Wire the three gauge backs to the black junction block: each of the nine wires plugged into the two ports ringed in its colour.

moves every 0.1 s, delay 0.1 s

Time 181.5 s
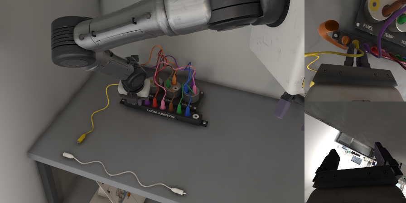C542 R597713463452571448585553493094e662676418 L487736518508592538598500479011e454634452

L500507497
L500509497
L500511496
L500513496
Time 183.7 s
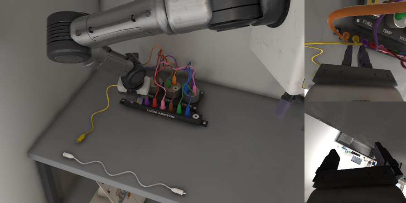C542 R597713463452571448585553493094e662676418 L486732515507594534598500478018e451630451

L475480469478505506500
L470484468475506507500
L465488468474506507500
L462492470474506508500e499487509
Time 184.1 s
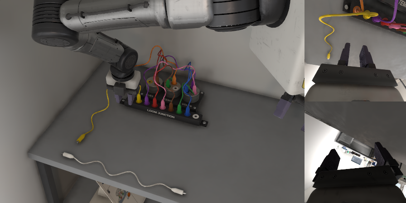C542 R597713463452571448585553493094e662676418 L476723502501600506596501472031e447618450

L460498472474506509500e503494514
L460502475474506509500e506504514
L461508476474506510500e510515515
L462514477475506511500
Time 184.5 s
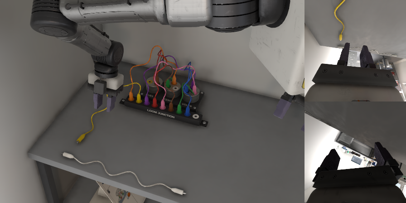C542 R597713463452571448585553493094e662676418 L459721490488595470593500463031e447615454

L468520481476506511500
L474524485478506510500e524536521
L483521489483505508500e522535515
L490516492488503506500
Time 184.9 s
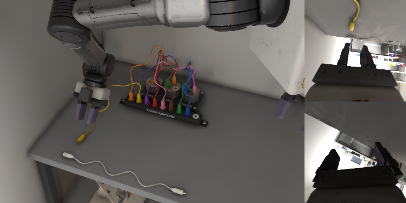C542 R597713463452571448585553493094e662676418 L446729483471577442590500455031e455626462

L495508497
hold
hold
L500501500
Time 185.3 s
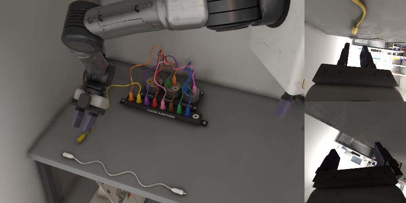C542 R597713463452571448585553493094e662676418 L443733480466568435588500453031e459633465

hold
L500501500500500501493
L499504500
L498508501
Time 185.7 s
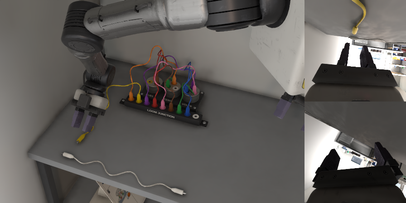C542 R597713463452571448585553493094e662676418 L443733480466568436588500453031e460633465

L497513501
L495517502
L496518501
L499515501
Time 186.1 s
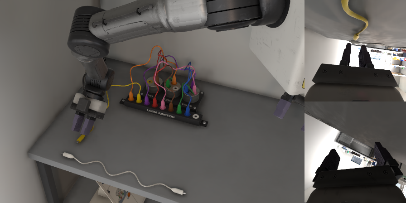C542 R597713463452571448585553493094e662676418 L441738481465568435588500453024e463638466

L500510500
L499507500500501500500
hold
hold
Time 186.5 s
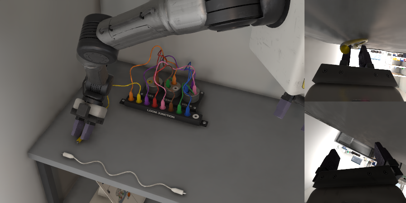C542 R597713463452571448585553493094e662676418 L441743481465568435588500453024e467643467

L501500500500500500476
hold
hold
hold
hold
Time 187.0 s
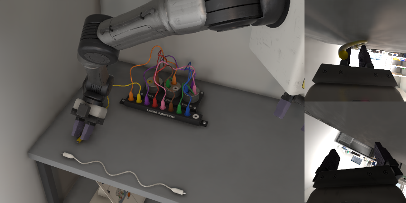C542 R597713463452571448585553493094e662676418 L441743481465568435588500453019e468643467

hold
hold
L500501500
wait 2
L500496500501500499500
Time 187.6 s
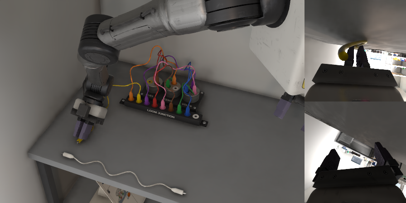C542 R597713463452571448585553493094e662676418 L441743481465568435588500453011e468643467

L501490501502501499500
L502478503505505497500
L505469504509509494500e466457485
L508461506513513491500
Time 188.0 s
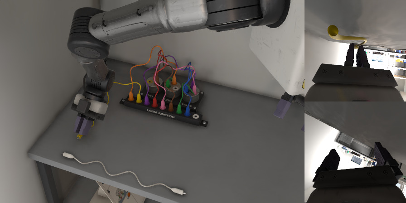C542 R597713463452571448585553493094e662676418 L442737482464572441585500448011e462637465

L511458508515515488500
L513458510516516486500
L512459511516516485500
L512460513515517485500
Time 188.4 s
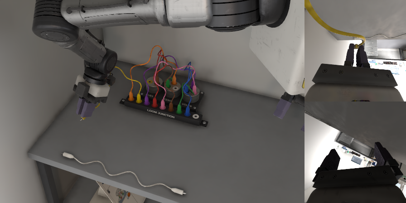C542 R597713463452571448585553493094e662676418 L447720485468589466572499431011e448618453

L512461514514517484500
L513462516512517483500
L512463517511517482500
L513465520511517482500
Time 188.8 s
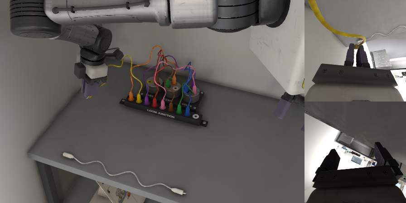C542 R597713463452571448585553493094e662676418 L452703491485598490552499415011e441606437

L513467521510517481500e497486486
L514470523508517480500
L514472526506517480500
L517476529505517481500
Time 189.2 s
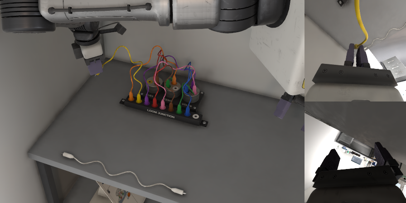C542 R597713463452571448585553493094e662676418 L458689500513599503530499405011e439600431

L519480533504518482500
L522485537502519487500
L526491541501521492500
L530501544500522496500e515507555
